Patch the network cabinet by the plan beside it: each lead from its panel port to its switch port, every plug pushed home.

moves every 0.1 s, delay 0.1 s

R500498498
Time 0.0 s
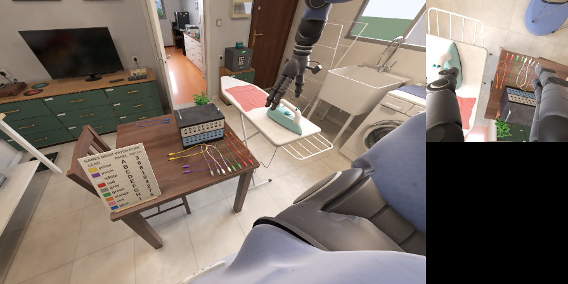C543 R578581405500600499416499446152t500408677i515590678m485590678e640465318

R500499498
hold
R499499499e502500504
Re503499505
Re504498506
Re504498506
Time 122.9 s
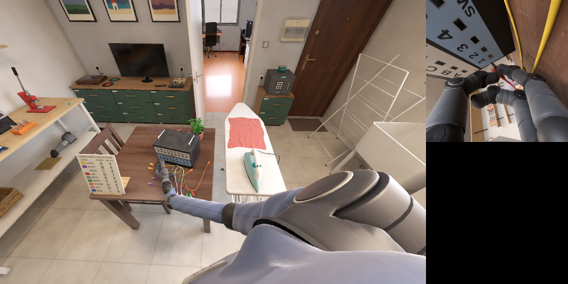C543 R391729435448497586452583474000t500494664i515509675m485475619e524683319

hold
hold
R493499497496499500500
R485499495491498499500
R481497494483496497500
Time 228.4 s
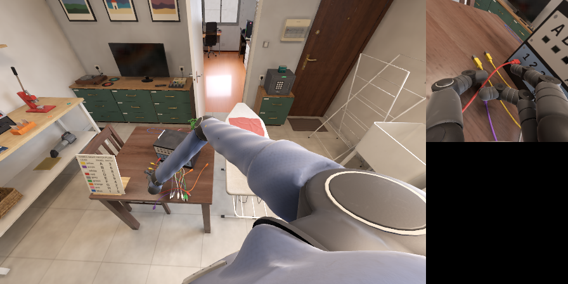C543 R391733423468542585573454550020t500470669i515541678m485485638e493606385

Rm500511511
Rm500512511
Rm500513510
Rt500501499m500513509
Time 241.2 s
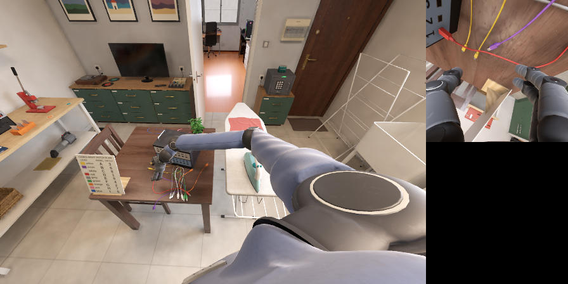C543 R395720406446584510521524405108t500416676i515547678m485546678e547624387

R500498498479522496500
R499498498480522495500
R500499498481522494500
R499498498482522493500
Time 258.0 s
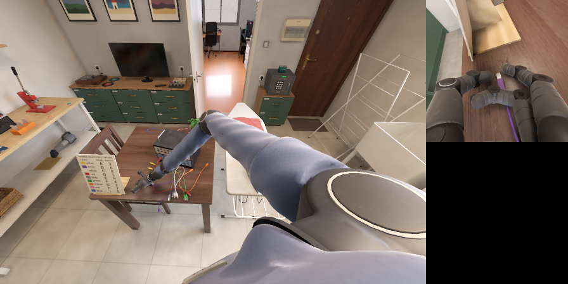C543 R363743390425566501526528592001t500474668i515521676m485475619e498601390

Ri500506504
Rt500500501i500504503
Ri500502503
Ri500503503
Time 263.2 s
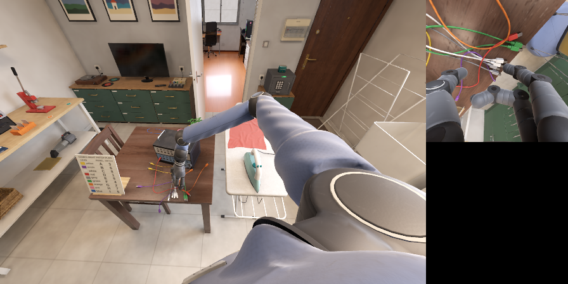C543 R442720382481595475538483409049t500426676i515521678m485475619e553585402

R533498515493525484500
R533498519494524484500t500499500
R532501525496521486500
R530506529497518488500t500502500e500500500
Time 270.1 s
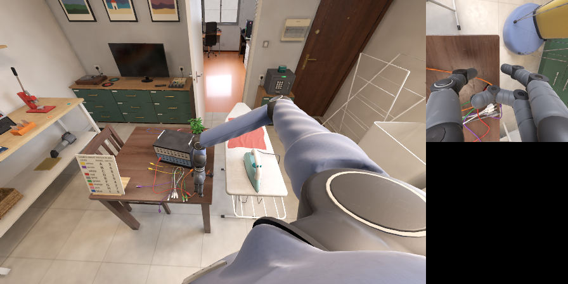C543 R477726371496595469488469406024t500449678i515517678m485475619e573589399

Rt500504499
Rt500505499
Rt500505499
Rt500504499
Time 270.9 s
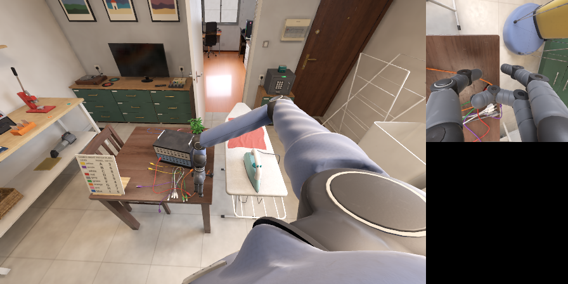C543 R477726371497595470489470405013t500459675i515517678m485475619e573587399

R501483522513490490500t500504498e468482510
R502496529517487486500t500504498e449486511
R501504532519485484500t500504498e438491509
R502506533520484483500t500504498
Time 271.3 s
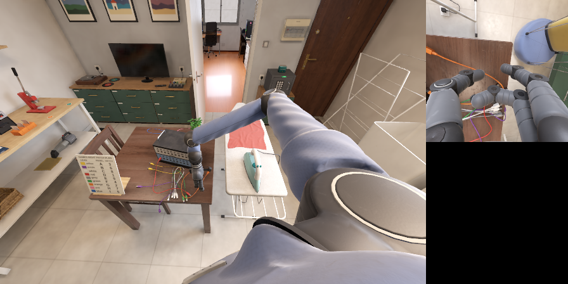C543 R479721383513599490501490401008t500464672i515516678m485475619e556581403

R503506532519484481500t500504497
R503505532519484481500t500503498
R502505531517485481500
R503505529516487481500e430506490
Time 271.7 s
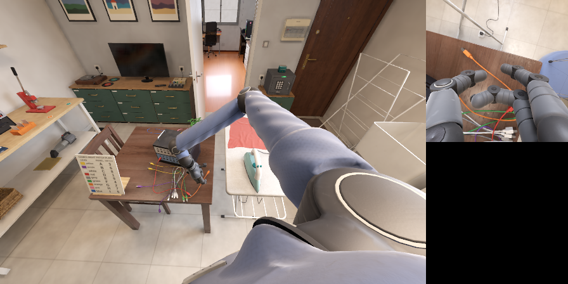C543 R481724397536591520524512404004t500469669i515516678m485475619e530582402

R502506528515488482500e424499487
R502506529514488482500e420497482
R502508528512490483500e428505478
R502514523509493488500e452516480
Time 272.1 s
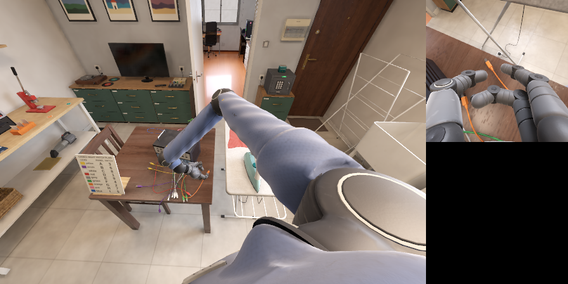C543 R483727411551574544544521413004t500469669i515516678m485475619e500581396

R502517515506496493500e476520486
R503512507e490516492
R502504502
hold
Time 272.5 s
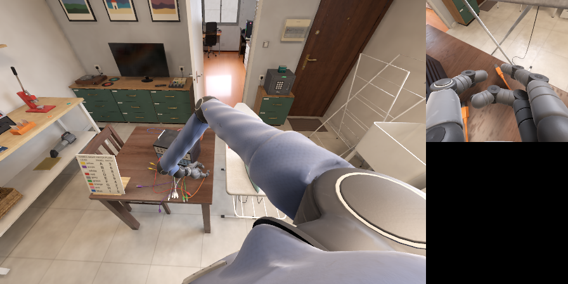C543 R484733417555566551550523416004t500469669i515516678m485475619e494587392

R499499498
hold
hold
hold
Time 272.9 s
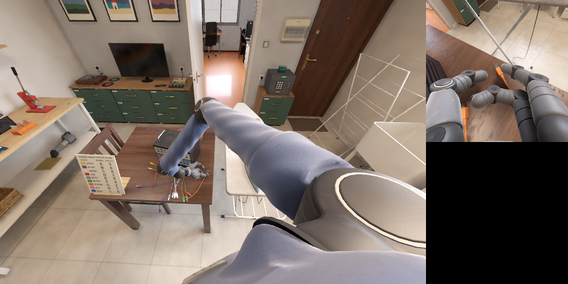C543 R484733417555566551550523416004t500469669i515516678m485475619e494587392

Rt500511499
hold
hold
Rt500503500
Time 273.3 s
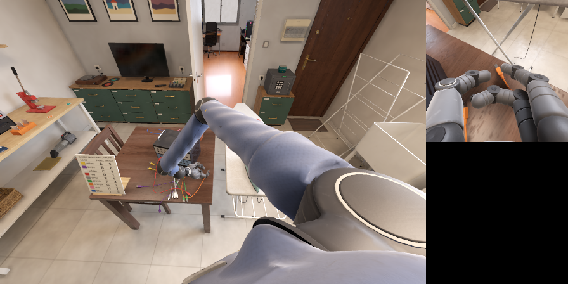C543 R484733417555566551550523417000t500479668i515516678m485475619e494587392

hold
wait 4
R503511499500503500500
R506522499500505500500
R505523499500504500500
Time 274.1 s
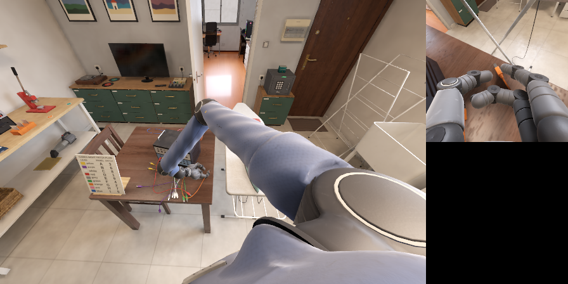C543 R485738418557566549547523415000t500480669i515516678m485475619e494592391

R501514499
R501506502
R503501504
R504499505
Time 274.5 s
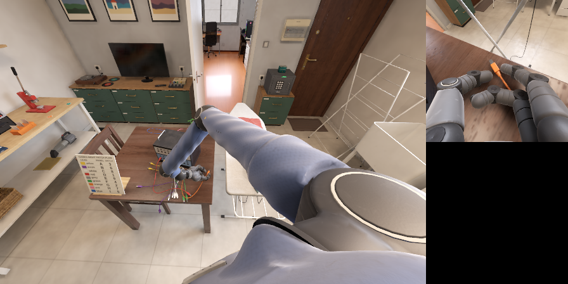C543 R486742419558566548546523414000t500480669i515516678m485475619e494595390

R504499505
R503499503
R501498502
R500498500
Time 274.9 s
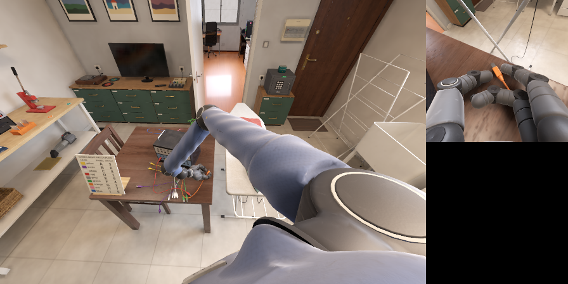C543 R487743420557566548546523414000t500480669i515516678m485475619e495595390

hold
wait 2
R500501499
R500502499500501500500
hold
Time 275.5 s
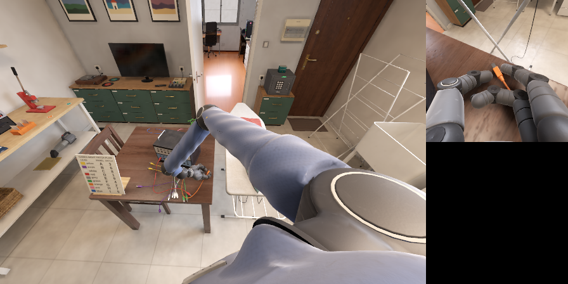C543 R488743421557566548546523414000t500480669i515516678m485475619e495596390

R500499499
hold
Ri500501500
hold
R500500499
Ri500502501
R499500498i500502502
Rt500501499i500503502
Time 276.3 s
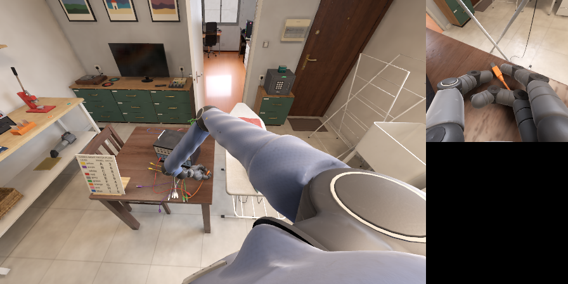C543 R488744421558566548545523414000t500480669i515516677m485475619e495596390

Ri500503503
Rt500501500i500505503
Rt500507500i500499502
R500501499i500482492
hold
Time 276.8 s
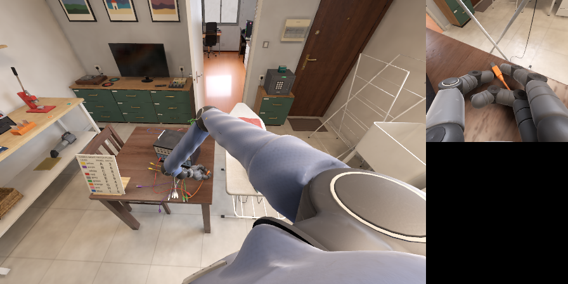C543 R487743421558566548545523414000t500485668i515512678m485475619e495596390

Rt500505499
R500501499500500500500t500508496i500487494
Rt500510495
Rt500511494
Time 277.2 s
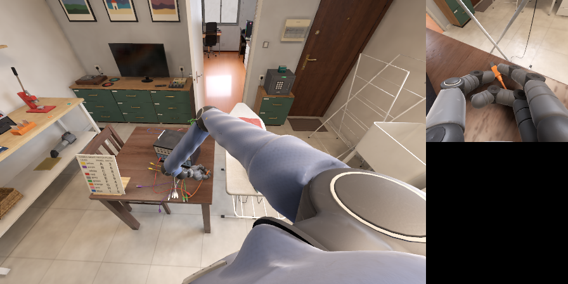C543 R487744421558566548545523414000t500485668i515509676m485475619e495596390

Rt500512494
Rt500513493
Rt500514493
Rt500515493
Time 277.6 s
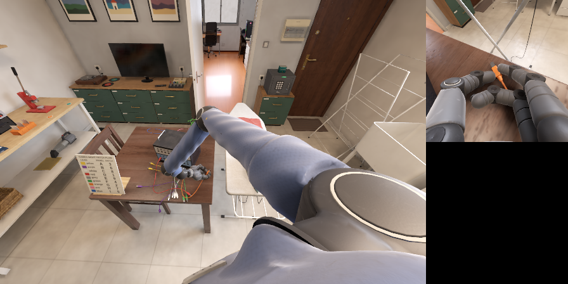C543 R487744421558566548545523414000t500486667i515510676m485475619e495596390

Rt500516492
Rt500517492
hold
hold
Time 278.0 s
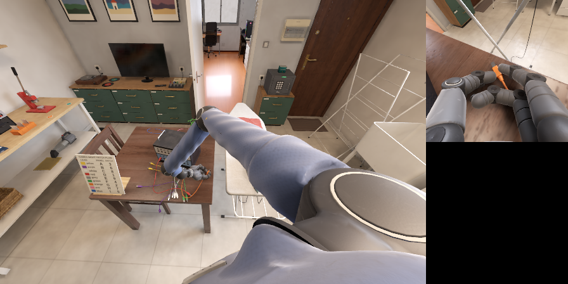C543 R487743421558566548545523414000t500488668i515512677m485475619e495596390

R500498497499499500500t500514493
R498493496t500512493
R494482495498497501500t500510494
R490470494497495502500t500507495e506471511
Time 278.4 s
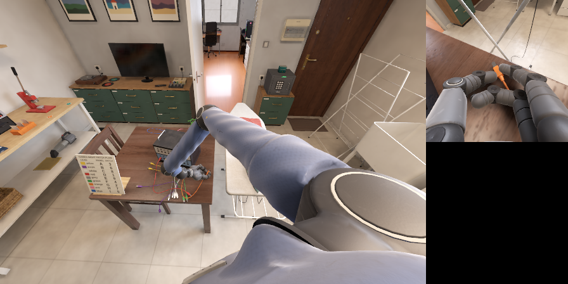C543 R486740420556567548547522415000t500489668i515513677m485475619e496593391

R484463492497491503500t500505496e505464512
R476462489499486504500t500503497e501464509
R468465488501483505500e498466506
R464469488502482506500e495471503
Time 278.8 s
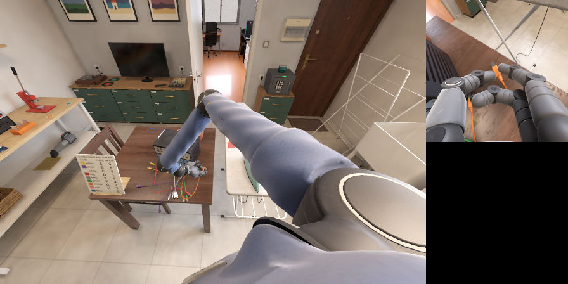C543 R476726416542571556561524424000t500486668i515510677m485475619e496577395

R461474488502481506500e493475501
R459479488501479505500
R458485489501477504500
R460491491500475502500e510495504
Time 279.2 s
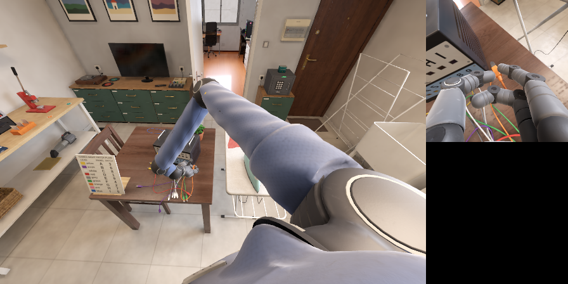C543 R459717412518572567579530446000t500485668i515510677m485475619e493567395

R461495492500474500500e528508510
R461498493500473500500e542516513
R460499494500474501500e548517513
R459500494500476502500e546515511
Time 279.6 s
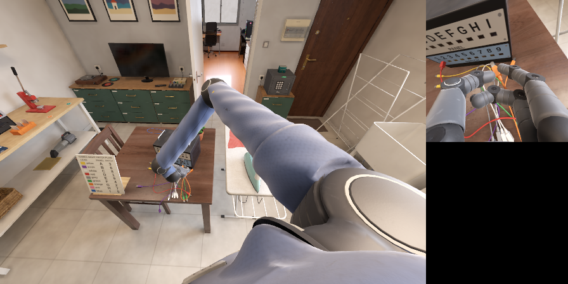C543 R441716409493573568593529479000t500485668i515510677m485475619e506572399

R456500492500481503500e537518507
R453502490499488504500e518522500
R450503489499493504500e494515496
R449504489498496504500e477507493
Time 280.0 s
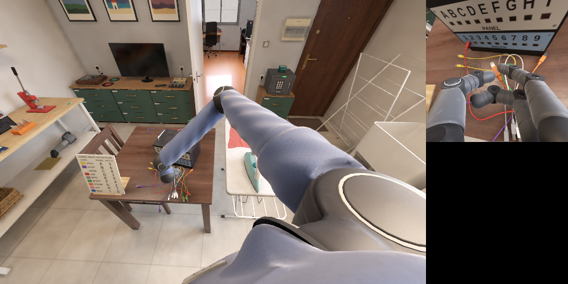C543 R420717406478573565595532496000t500485668i515510677m485475619e511580399

R449506489497498505500
R453507494497501507500
R462507500496508510500
R473507505495519513500
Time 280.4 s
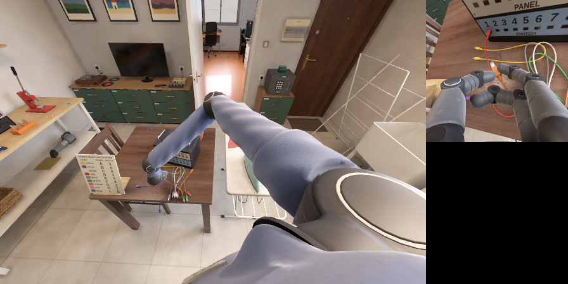C543 R401720404473573563591541491000t500485668i515510677m485475619e501585395

R483507509495526515500
R488508512496528515500
R491507513498528516500
R493507513500528516500
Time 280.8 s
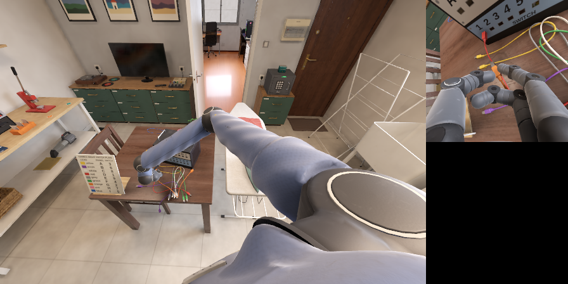C543 R395724409483573566570557456000t500485668i515510677m485475619e500603389

R496507514502526518500
R499506515504521520500
R502504514506513522500e512498505
R503503512507506524500
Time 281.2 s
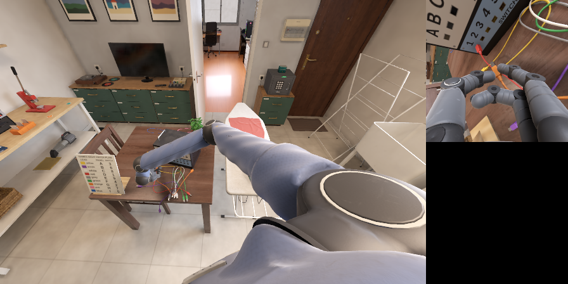C543 R394726415485566573535573441000t500485668i515510677m485475619e503612386

R504502511507501525500
R506504510507499526500
R507503510508499526500
R507502509507499523500
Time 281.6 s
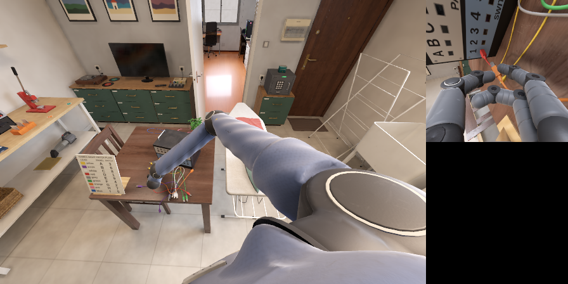C543 R395728420466549580504586449000t500485668i515510677m485475619e501599391

R505500506505499517500
R504500505504499512500
R503500503503499510500
R502501503503500510500e490508493
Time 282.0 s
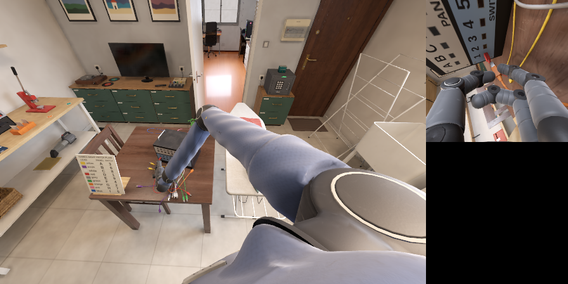C543 R397728423456536582486588454000t500485668i515510677m485475619e493594390

R501501502503500510500e505523494
R503502505503500511500e517536494
R506503511504500513500e518542490
R506503516505500514500e513544486
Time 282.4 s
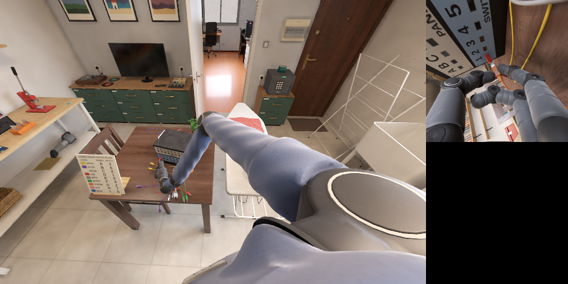C543 R397729426452526584472586457000t500485668i515509677m485475619e498606387

R504503515505499513500e507539484
R503502511504499509500e502529487
R502501507504500506500e501521489
R501500503502500504500e503515493
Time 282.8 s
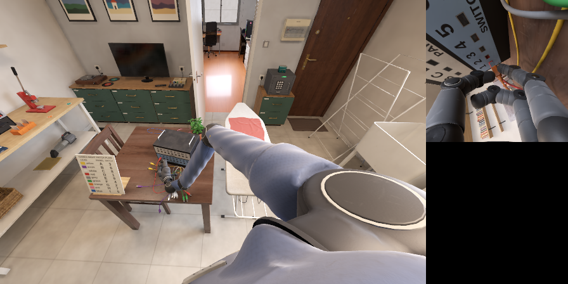C543 R398730432449515585460583461000t500485668i515510677m485475619e500617383

hold
R500498500
R500499499501500500500
hold
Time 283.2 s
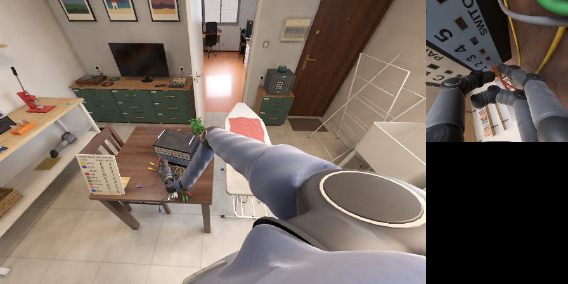C543 R399730433449514585459583461000t500485668i515510677m485475619e500619382

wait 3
R500498498
hold
R499498498
hold
